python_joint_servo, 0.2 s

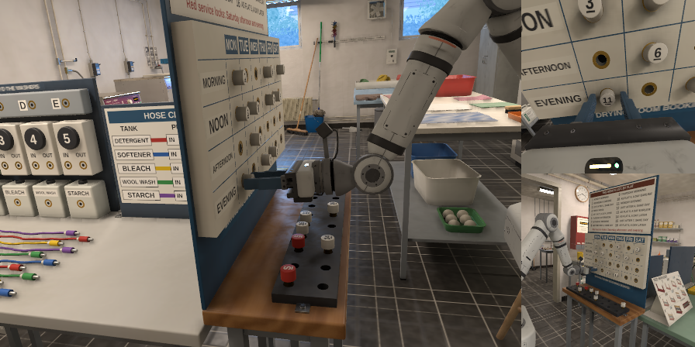R joints -31 33 118 26 -60 -9, 680 271 1027, 99 14 -6, 14 -99 -6, 44. Torso joints 462. Camera 400 917 1249, 36 -89 -28, -93 -36 -7
arm.servo_j([-0.538, 0.582, 2.052, 0.457, -1.050, -0.154])
arm.gripper.move(0.044)
torso.move(0.462)

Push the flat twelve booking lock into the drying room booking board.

arm.servo_j([-0.518, 0.479, 2.115, 0.410, -0.856, -0.172])
